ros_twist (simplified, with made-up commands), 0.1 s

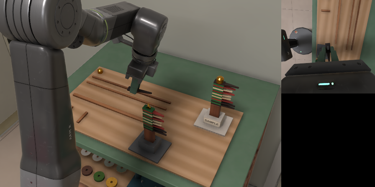R 522 -28 1032, 2 25 -97, 100 -4 1, 16. Base. Camera -165 -300 1655, 70 26 -66, 31 -95 -4

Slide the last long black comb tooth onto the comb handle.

twist: {linear: {x: -0.133, y: -0.168, z: 0.062}, angular: {x: -0.01, y: 0.03, z: -0.58}}
gripper: {position: 0.000}
cmd_vel: {linear: {x: 0.000, y: 0.000}, angular: {z: 0.00}}
